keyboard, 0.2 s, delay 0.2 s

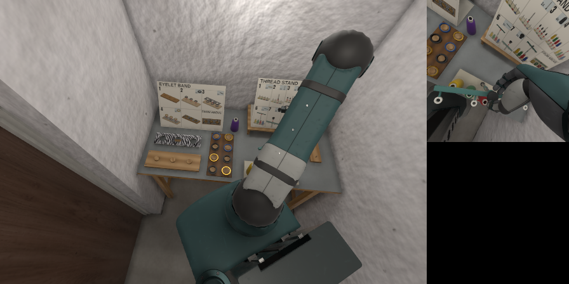R 341 762 479, -18 80 -57, 24 60 76, 27, tips 15 26 125, 21 68 125, 4 68 125. Base. Camera 1073, 0 86 52, 100 0 0

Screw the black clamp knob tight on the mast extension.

> a3 s2 q26
